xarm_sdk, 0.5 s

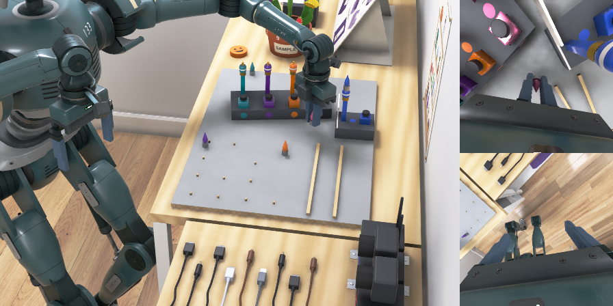R 369 -195 1089, 0 0 -100, 0 -100 0, 110. L 492 462 855, 0 1 -100, 95 -31 -1, 15. Base. Camera 1330 -985 1967, -49 64 -59, 80 60 -1
right.set_servo_cartesian([368.5, -194.8, 1088.7, 180.0, 0.0, 0.0])
right.set_gripper_position(850)
left.set_servo_cartesian([492.1, 461.8, 855.0, -179.7, -0.3, 71.9])
left.set_gripper_position(118)
base.move(0.0, 0.0, 0.0)

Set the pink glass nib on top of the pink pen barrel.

right.set_servo_cartesian([368.2, -194.6, 1088.8, 180.0, 0.0, 0.0])
left.set_servo_cartesian([450.3, 537.1, 946.1, -179.7, -0.3, 89.4])
left.set_gripper_position(91)
base.move(-0.3, 0.1, 0.0)
